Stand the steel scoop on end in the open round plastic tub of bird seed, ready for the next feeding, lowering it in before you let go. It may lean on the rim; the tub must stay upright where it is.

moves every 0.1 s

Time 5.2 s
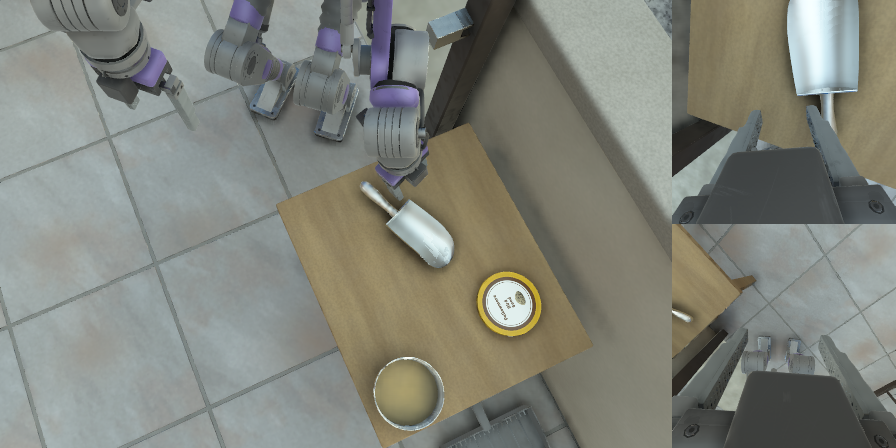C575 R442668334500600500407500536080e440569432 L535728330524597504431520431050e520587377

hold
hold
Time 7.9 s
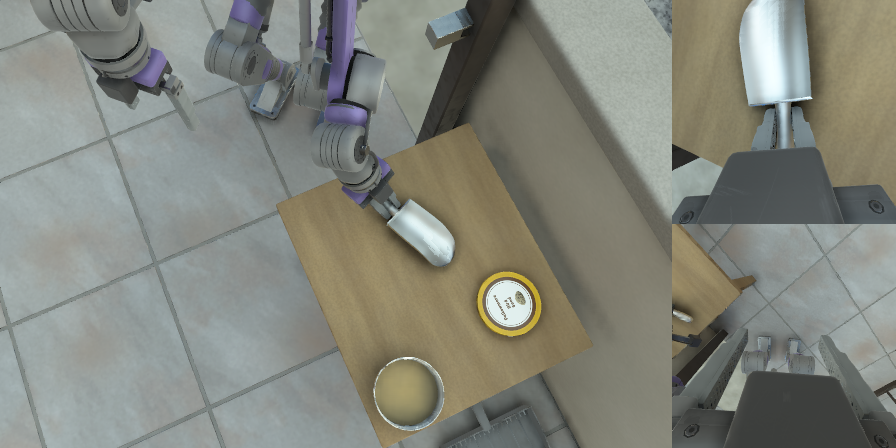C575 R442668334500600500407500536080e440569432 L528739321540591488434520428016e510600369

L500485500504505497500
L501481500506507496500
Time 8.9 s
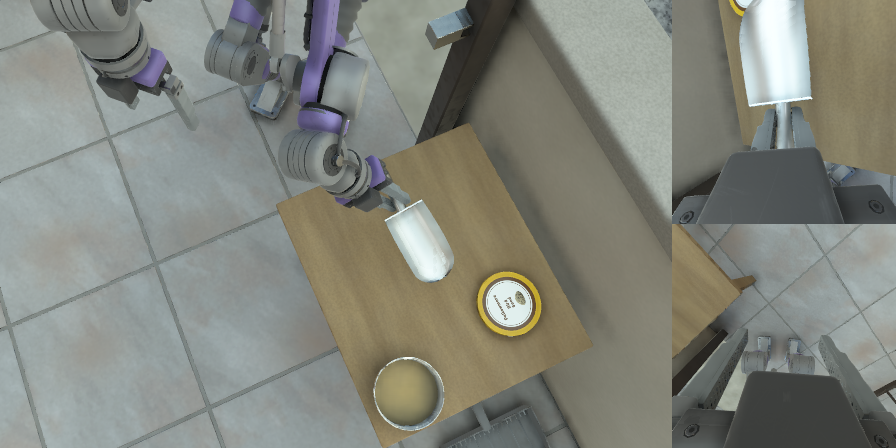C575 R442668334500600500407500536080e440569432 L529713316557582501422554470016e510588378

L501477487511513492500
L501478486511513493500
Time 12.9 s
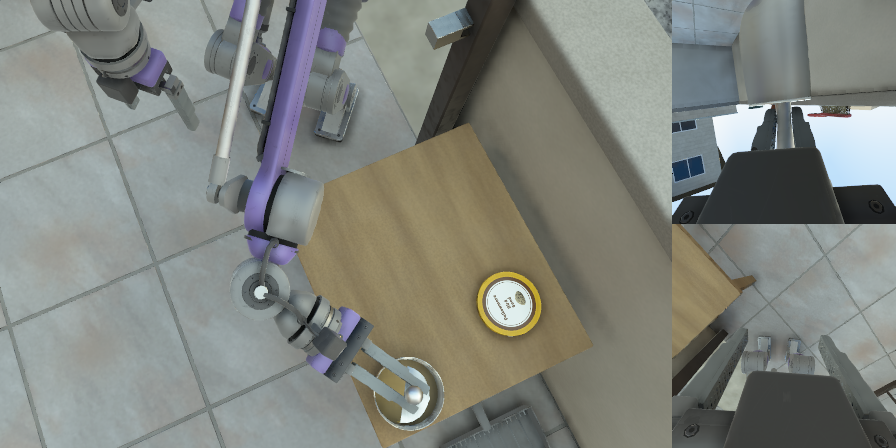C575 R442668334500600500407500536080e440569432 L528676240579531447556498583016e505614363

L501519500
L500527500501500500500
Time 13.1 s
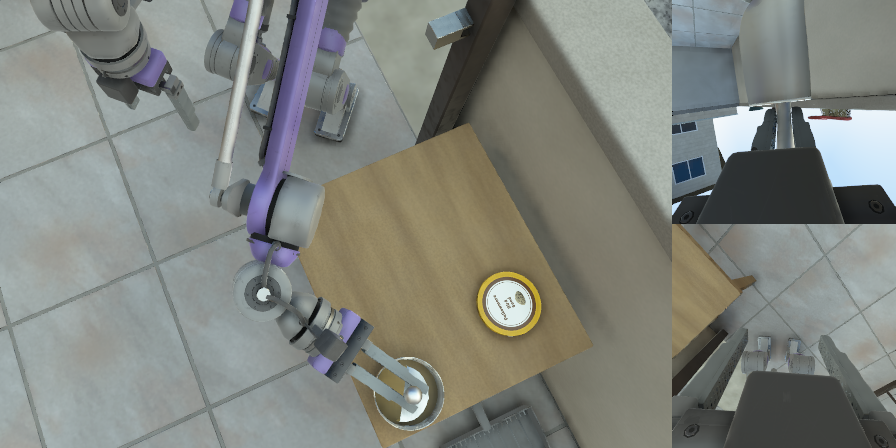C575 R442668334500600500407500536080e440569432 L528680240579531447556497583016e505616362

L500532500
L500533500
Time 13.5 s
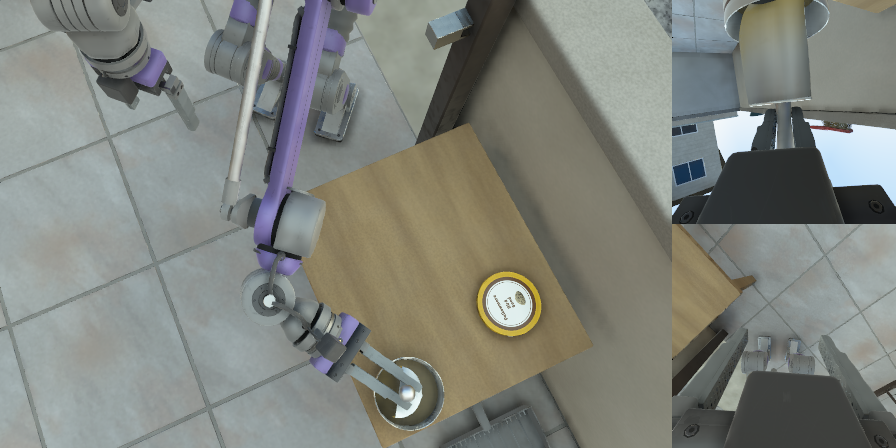C575 R442668334500600500407500536080e440569432 L528694240579531448556497583016e504626360

L500522500
L500518500
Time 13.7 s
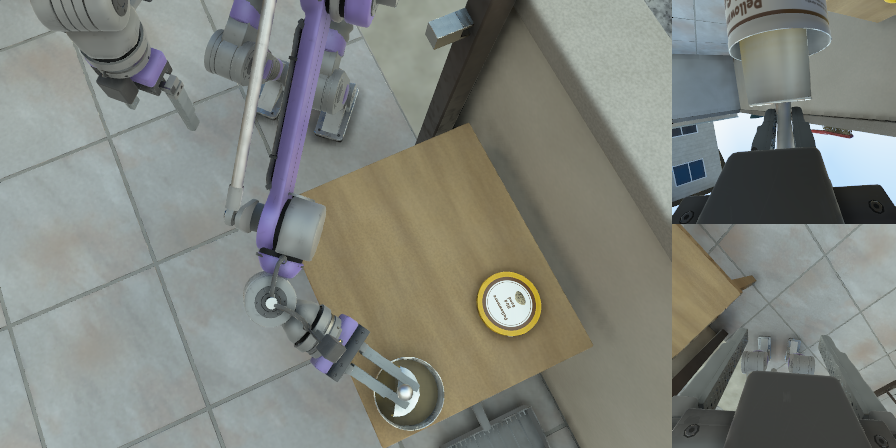C575 R442668334500600500407500536080e440569432 L528699240579531448556497583016e504630359

L500513501
L500509500
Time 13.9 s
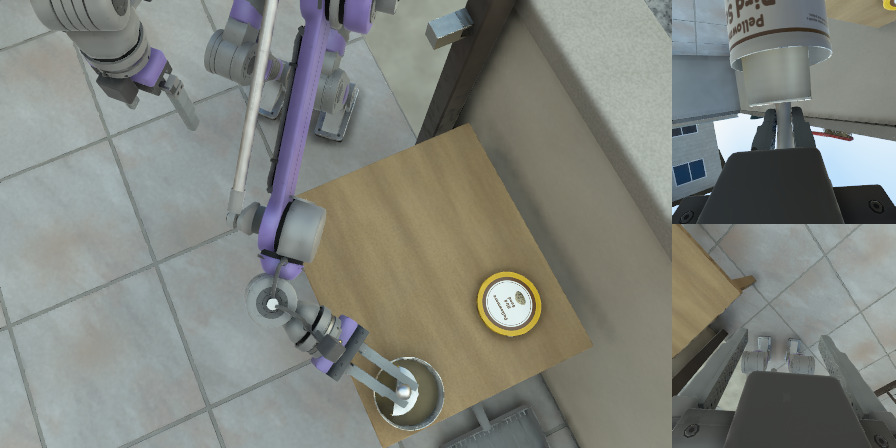C575 R442668335500600500407500536080e440569432 L528702240579531448556497583016e504632359

L500505500501500500500
hold
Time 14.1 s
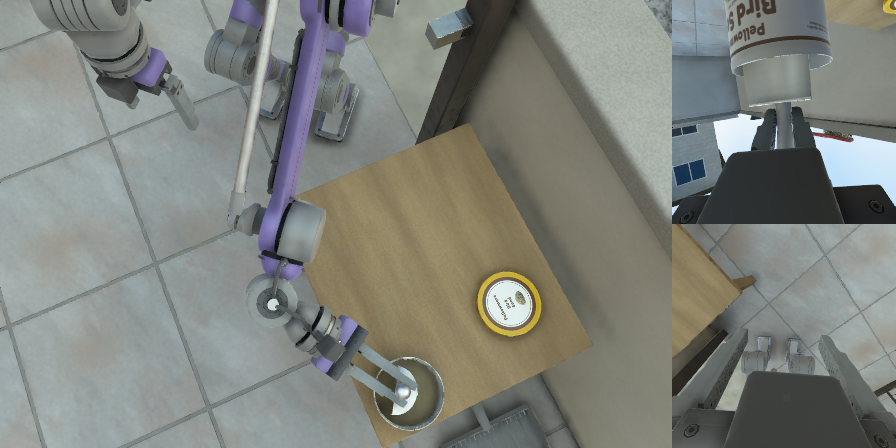C575 R442668335500600500407500536080e440569432 L528703240579531448556496583016e504633359

hold
hold
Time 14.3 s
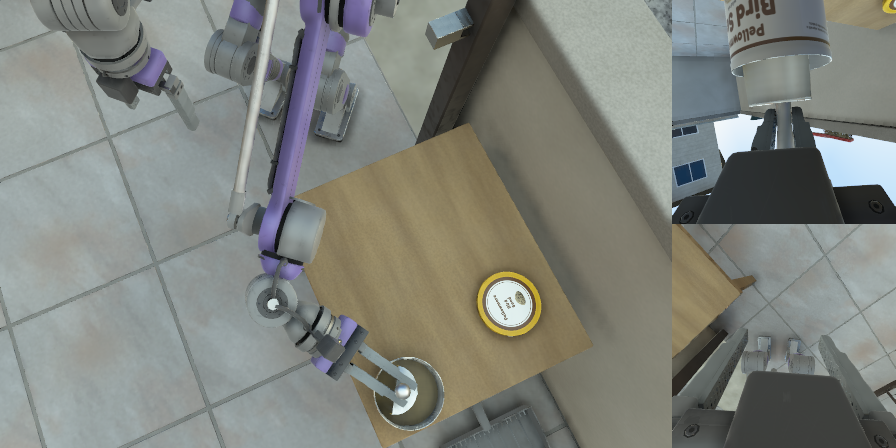C575 R442668335500600500407500536080e440569432 L528703240579531448556496583016e504633359

hold
hold
hold
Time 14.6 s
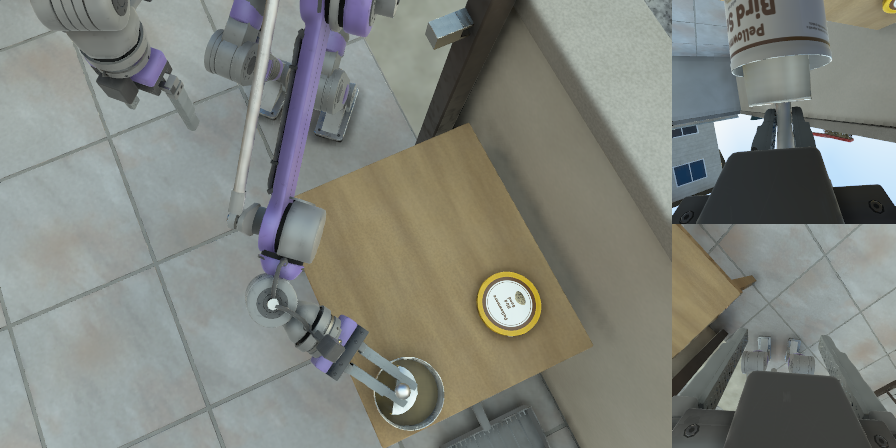C575 R442668335500600500407500536080e440569432 L528703240579531448556496583016e504633359

L500500500500500500533
hold
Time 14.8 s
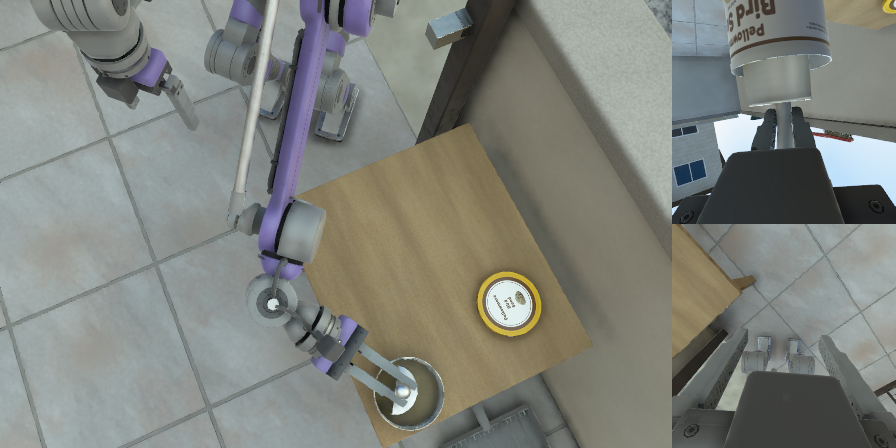C575 R442668335500600500407500536080e440569432 L528703240579531448556496583020e504633359

hold
hold
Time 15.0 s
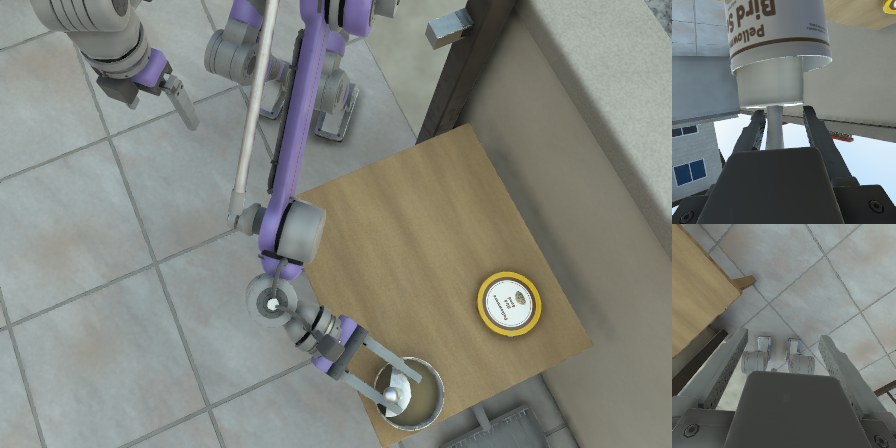C575 R442668334500600500407500536080e440569432 L528703240579531448556496583049e504633359

hold
hold
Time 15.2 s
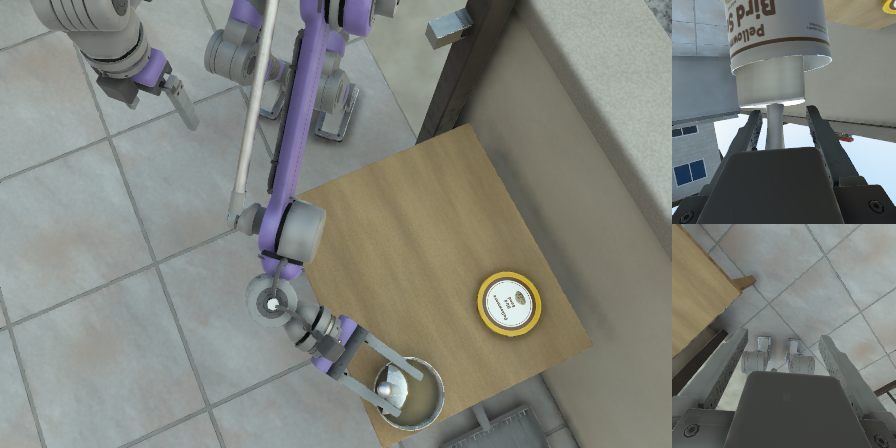C575 R442668334500600500407500536080e440569432 L528703240579531448556496583049e504633359

L498499501
L493497504
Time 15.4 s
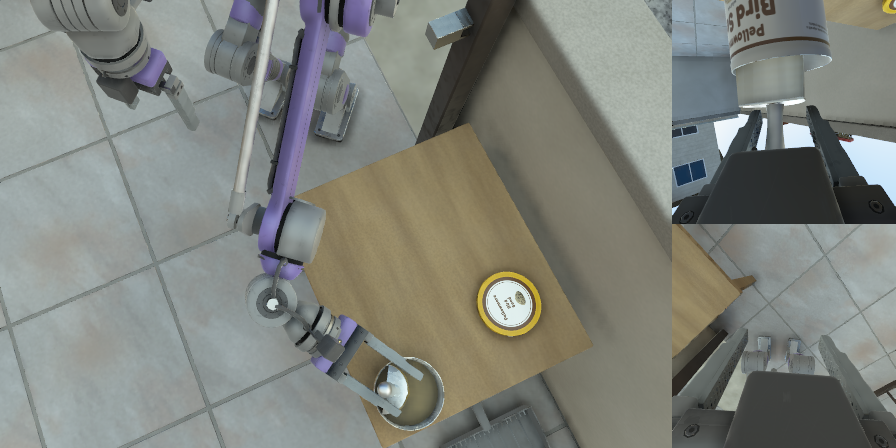C575 R442668334500600500407500536080e440569432 L528703240579531448556496583049e504633359

L485493509500500500517
L477488514
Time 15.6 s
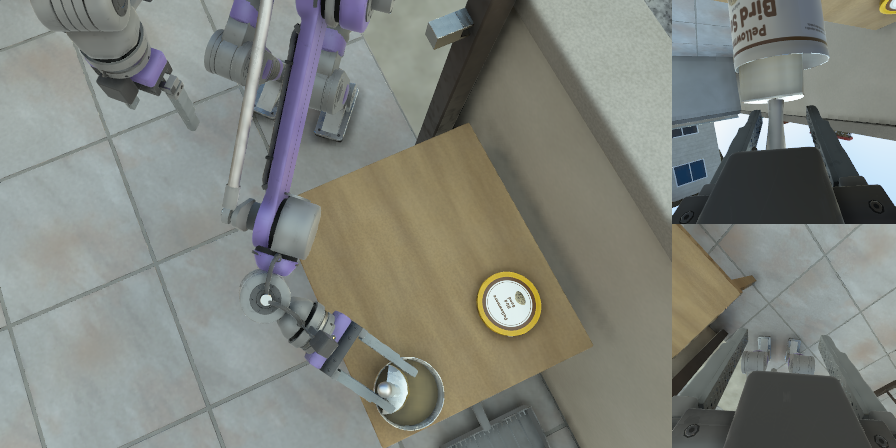C575 R442668334500600500407500536080e440569432 L525702242579531448556496583049e502631359

L473482518500499500531
L470477520
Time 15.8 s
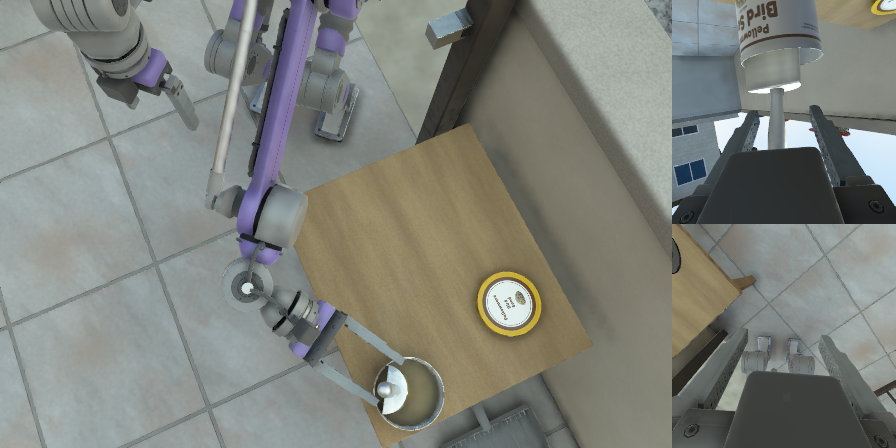C575 R442668334500600500407500536080e440569432 L519698246579531448556496583063e499626361

L472475518500500500500
L477477514
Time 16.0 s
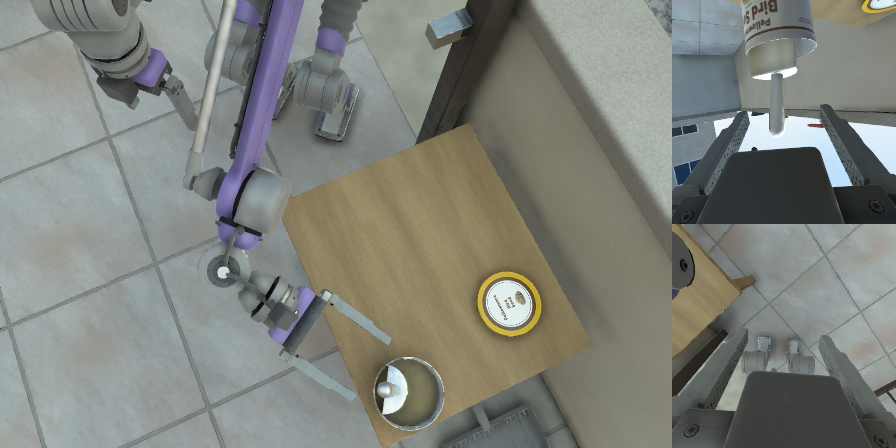C575 R442668334500600500407500536080e440569432 L513692250579531448556496583080e497620364

L484482510
L490488506
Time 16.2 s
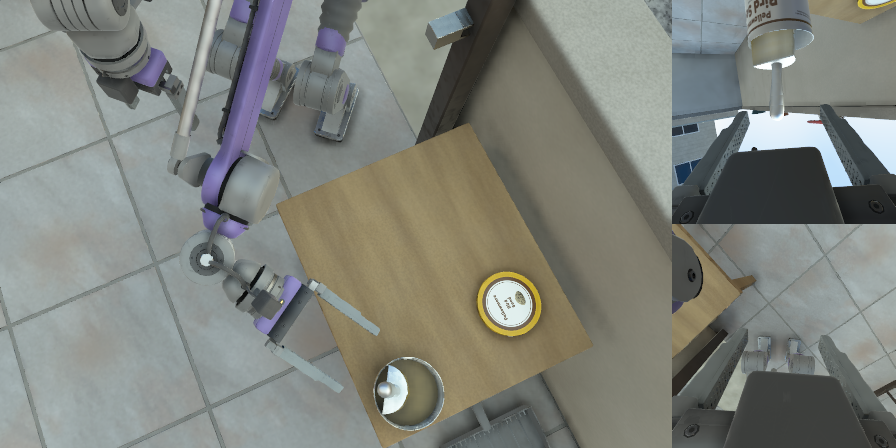C575 R442668335500600500407500536080e440569432 L509688253579531448556496583080e496617366

L495493503
L498497501
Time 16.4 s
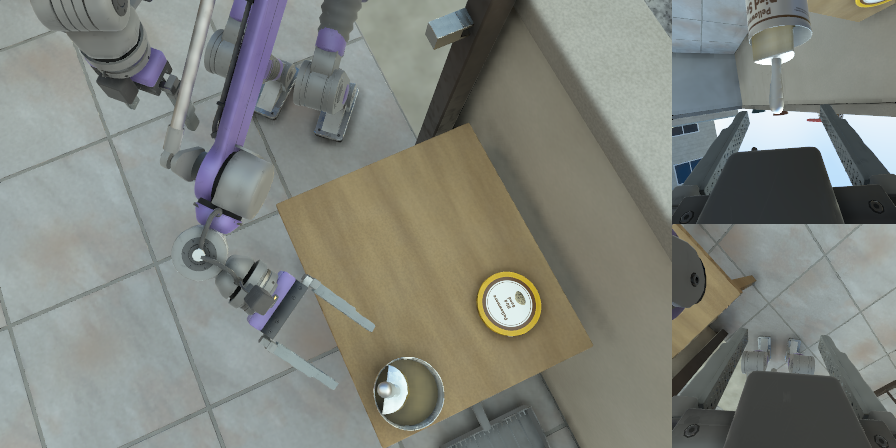C575 R442668335500600500407500536080e440569432 L507686253579531448556496583080e495615366

hold
hold
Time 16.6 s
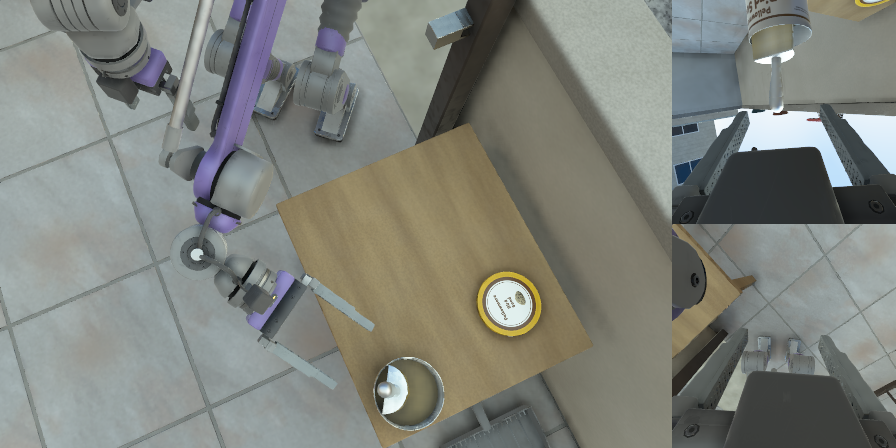C575 R442668334500600500407500536080e440569432 L507686253579531448556496583080e495615366

hold
hold
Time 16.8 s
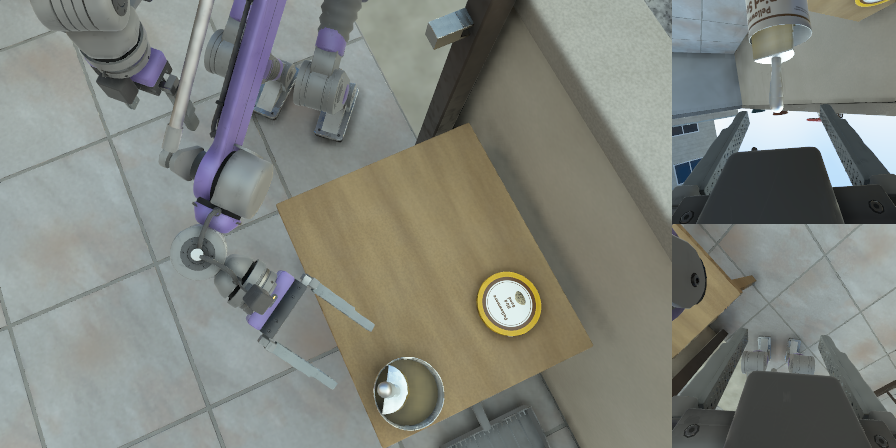C575 R442668334500600500407500536080e440569432 L507686253579531448556496583080e495615366

hold
hold
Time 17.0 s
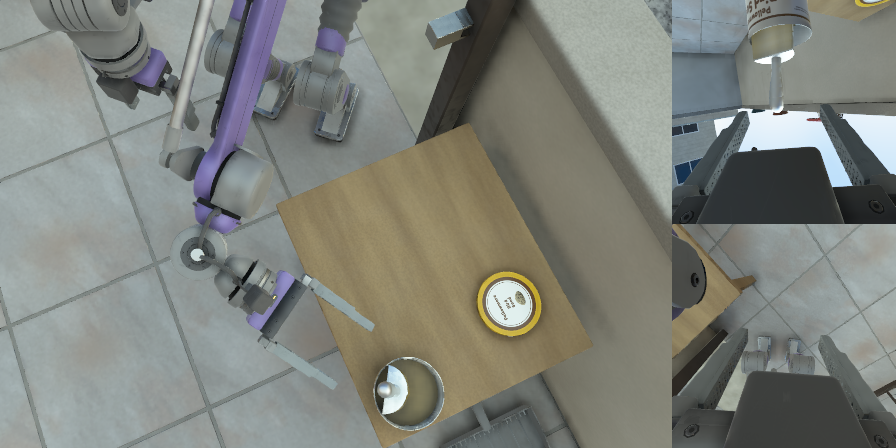C575 R442668334500600500407500536080e440569432 L507686253579531448556496583080e495615366

hold
hold
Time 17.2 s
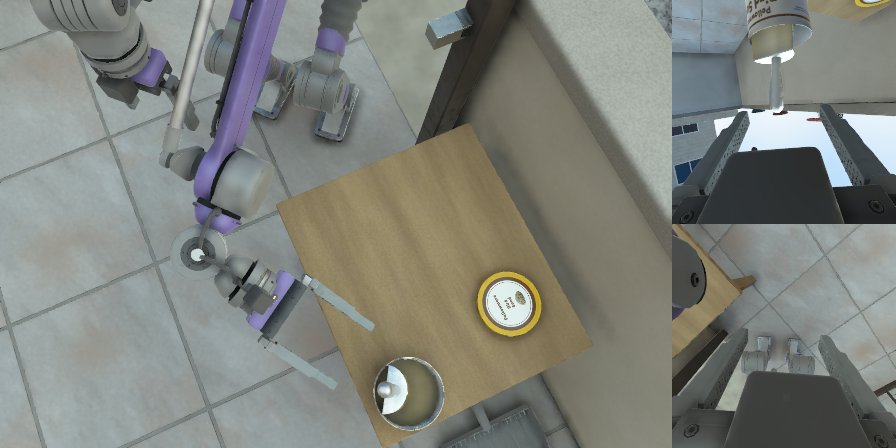C575 R442668334500600500407500536080e440569432 L507686253579531448556496583080e495615366

hold
hold
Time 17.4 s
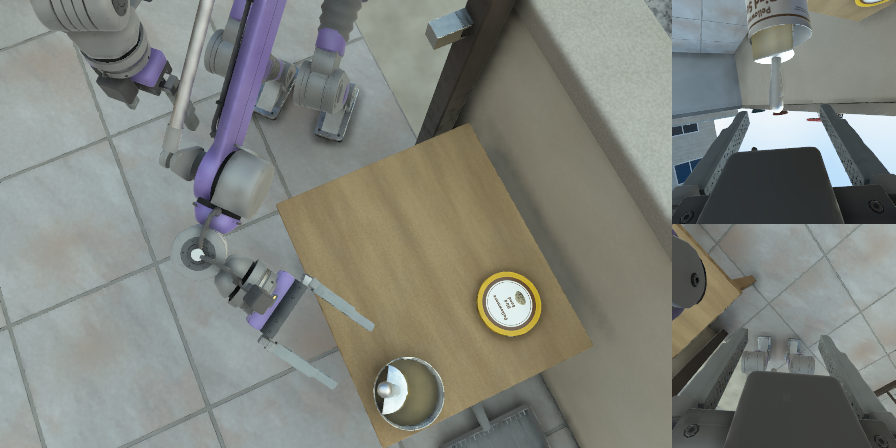C575 R442668334500600500407500536080e440569432 L507686253579531448556496583080e495615366

hold
hold
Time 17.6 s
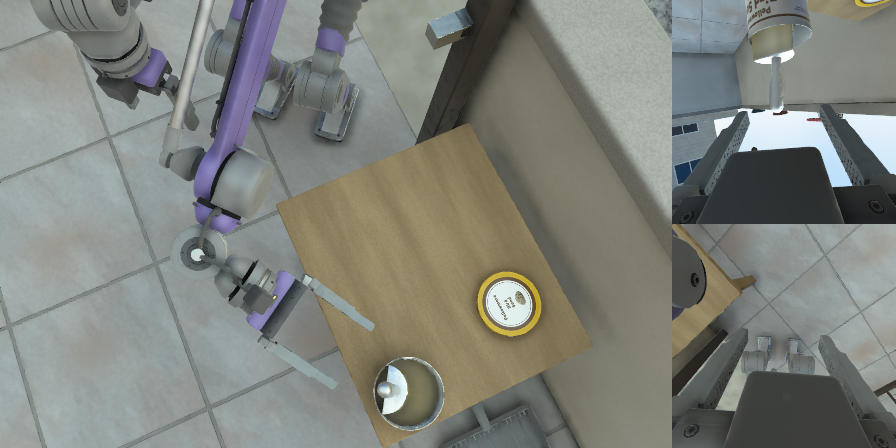C575 R442668334500600500407500536080e440569432 L507686253579531448556496583080e495615366

hold
hold
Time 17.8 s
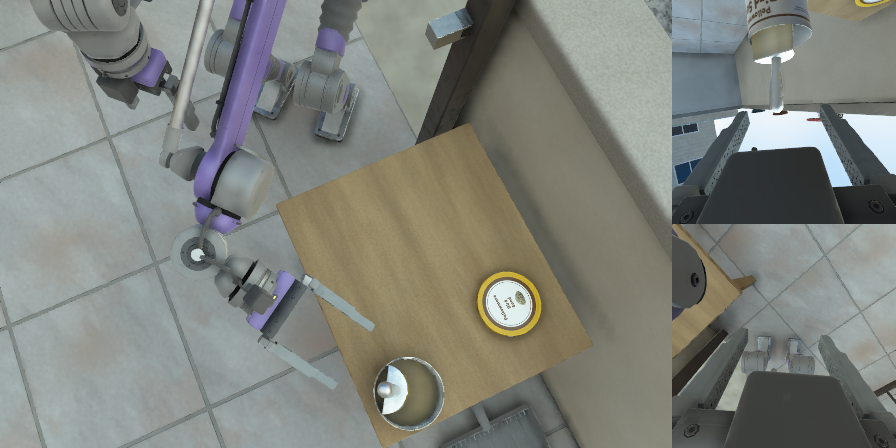C575 R442668334500600500407500536080e440569432 L507686253579531448556496583080e495615366

done
